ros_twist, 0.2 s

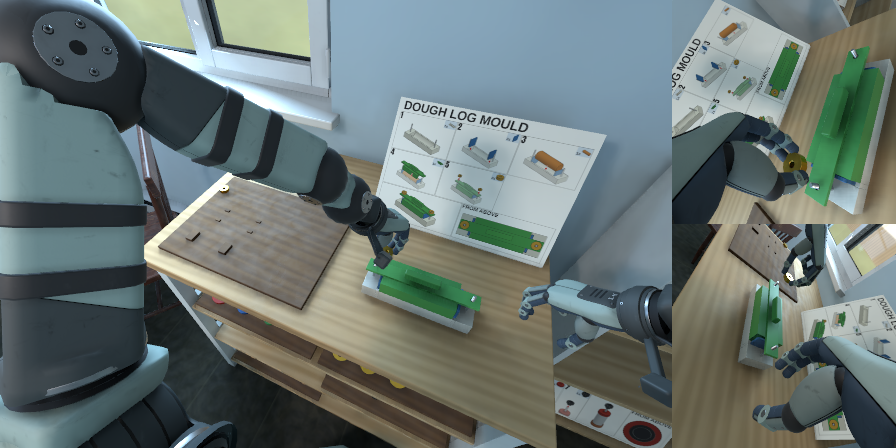R 439 -177 958, 0 1 -100, 53 85 1, 44, tips 12 11 104, 20 67 105, 5 67 105, -9 34 56. L 491 89 944, 0 1 -100, -87 49 1, 19, tips 13 -23 104, 21 -53 106, 5 -55 105, -8 -35 47. Base. Head 24 47. Camera 127 32 1401, 62 28 -73, 41 -91 0

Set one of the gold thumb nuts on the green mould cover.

right_twist: {linear: {x: 0.000, y: 0.000, z: 0.000}, angular: {x: 0.00, y: 0.00, z: 0.00}}
right_gripper: {position: 0.044}
right_thumb: {thumb_x: 0.000, thumb_y: 0.000, thumb_z: 0.000}
right_index: {index_x: 0.000, index_y: 0.000, index_z: 0.000}
right_middle: {middle_x: 0.000, middle_y: 0.000, middle_z: 0.000}
right_ring: {ring_x: 0.000, ring_y: 0.000, ring_z: 0.000}
left_twist: {linear: {x: -0.003, y: -0.236, z: -0.007}, angular: {x: 0.00, y: 0.00, z: 0.00}}
left_gripper: {position: 0.004}
left_thumb: {thumb_x: 0.000, thumb_y: 0.000, thumb_z: 0.000}
left_index: {index_x: 0.000, index_y: 0.000, index_z: 0.000}
left_middle: {middle_x: 0.000, middle_y: 0.000, middle_z: 0.000}
left_ring: {ring_x: 0.000, ring_y: 0.000, ring_z: 0.000}
cmd_vel: {linear: {x: 0.000, y: 0.000}, angular: {z: 0.00}}
head: {pan: 0.00, tilt: 0.00}
